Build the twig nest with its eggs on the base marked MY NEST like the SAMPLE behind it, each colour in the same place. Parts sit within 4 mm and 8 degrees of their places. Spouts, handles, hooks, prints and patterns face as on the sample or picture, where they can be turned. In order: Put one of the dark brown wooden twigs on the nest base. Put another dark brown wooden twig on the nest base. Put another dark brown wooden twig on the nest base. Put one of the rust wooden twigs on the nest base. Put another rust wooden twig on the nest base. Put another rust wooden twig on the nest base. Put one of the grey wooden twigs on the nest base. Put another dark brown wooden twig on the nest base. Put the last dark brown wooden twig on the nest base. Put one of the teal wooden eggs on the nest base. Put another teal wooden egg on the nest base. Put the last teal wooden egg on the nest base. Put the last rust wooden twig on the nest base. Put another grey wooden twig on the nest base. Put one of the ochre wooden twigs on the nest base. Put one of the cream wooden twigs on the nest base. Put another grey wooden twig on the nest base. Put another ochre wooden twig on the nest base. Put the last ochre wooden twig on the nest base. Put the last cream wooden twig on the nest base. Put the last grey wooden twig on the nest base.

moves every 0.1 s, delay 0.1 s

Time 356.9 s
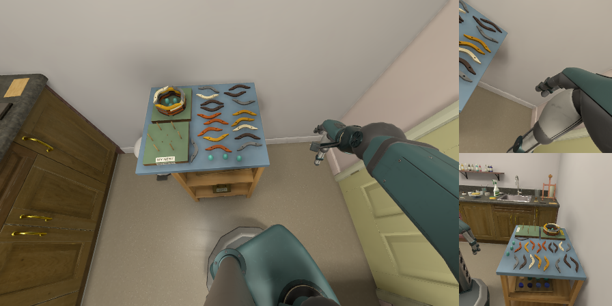C563 R570619318500600500525500597096t515488623i521606624m504606625e547526213 E562563

B500500416
B500500418
B500500420
B500500423
B500500426
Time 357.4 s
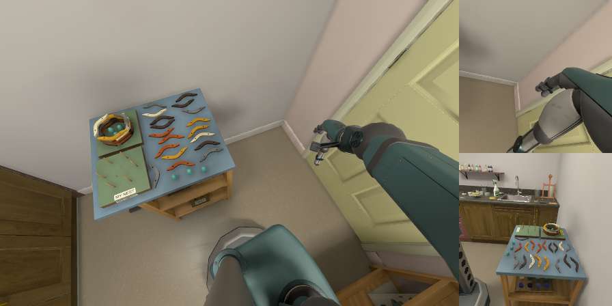C563 R570619318500600500525500597096t515488623i521606624m504606625e547526213 E562563

B500500430
B500500434
B500500438
B500500442
B500500446
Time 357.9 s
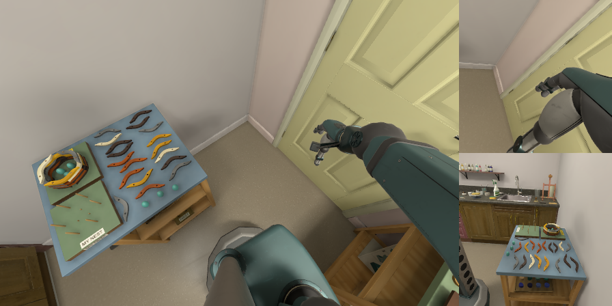C563 R570619318500600500525500597096t515488623i521606624m504606625e547526213 E562563

B500500452
B500500458
B500500464
R500500500 B500500469
B500500475
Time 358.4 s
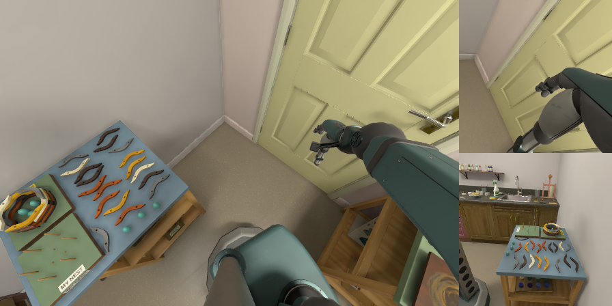C563 R570619318500600500525500597096t515488623i521606624m504606625e547526213 E562563

B500500481
B500500488
R499499500 B500500494
B497500498
B489500500
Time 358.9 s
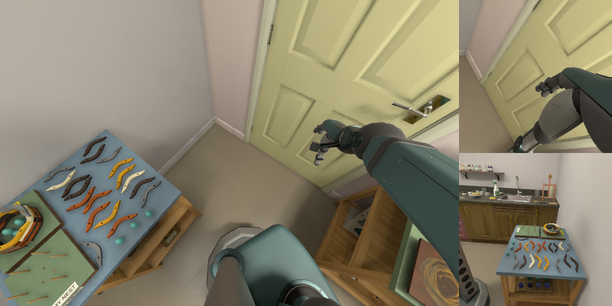C563 R570619318500600500525500597096t515488623i521606624m504606625e547526213 E562563

B478500501
B468500501
B458500501
B450500501
B443500501
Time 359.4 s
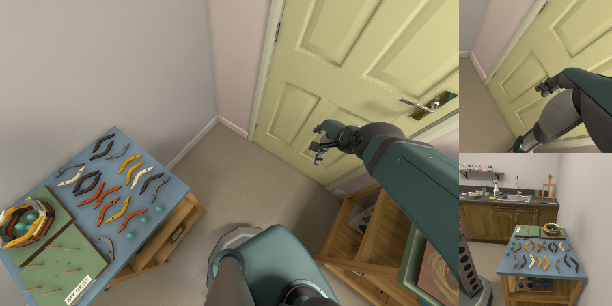C563 R570619318500600500525501597096t515488623i521606624m504606625e547526213 E562563

B438500500
B434500500
B432500501
B432500501
B435500501
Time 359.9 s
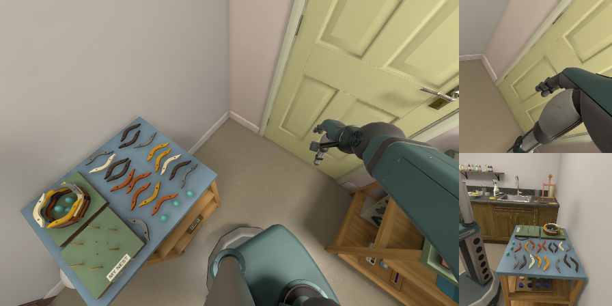C563 R570619318500600500525500597096t515488623i521606624m504606625e547526213 E562563

B439500501
B445500501
B452500500
B460500500
B469500500
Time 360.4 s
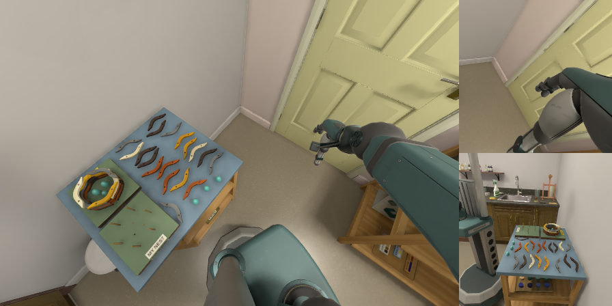C563 R570618318500600500525500597096t515488623i521606624m504606625e548526213 E562563

B480500500
B491500500
B498500505
R501501501 B501500514
B501500527
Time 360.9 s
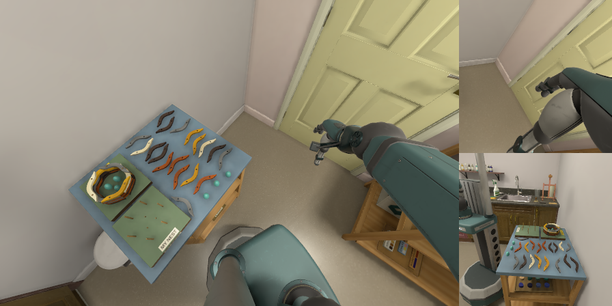C563 R570619318500600500525500597096t515488623i521606624m504606625e547526213 E562563

B500500538
R499500500 B500500549
B500500558
B500500566
B500500571
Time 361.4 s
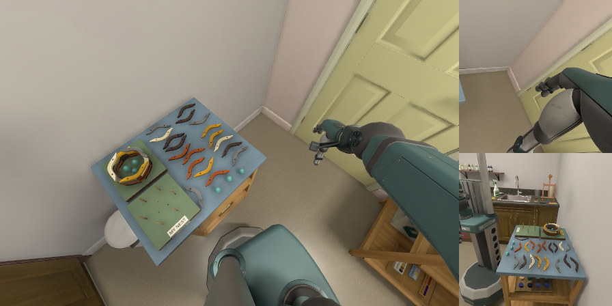C563 R570619319500600500525500597096t515488623i521606624m504606625e547526213 E562563

R499499500 B500500575
R499500500500499500500 B500500577
B500500578
B500500577
B500500572
